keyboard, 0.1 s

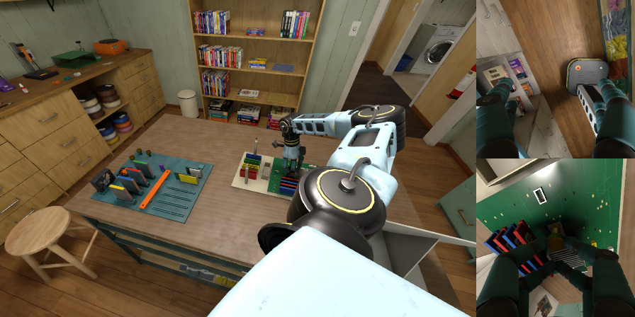R 244 586 539, 22 96 -16, 60 -1 80, 18, tips 18 -17 130, 19 18 131, -19 6 127, -19 -6 127. L -409 430 -232, 0 100 0, 58 0 82, 112, tips 19 66 131, 19 -66 131, -19 -66 131, -19 66 131. Base. Head -55 44. Camera 661, 0 70 72, 100 0 0

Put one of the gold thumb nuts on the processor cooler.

R> a3 s1 e13 x15
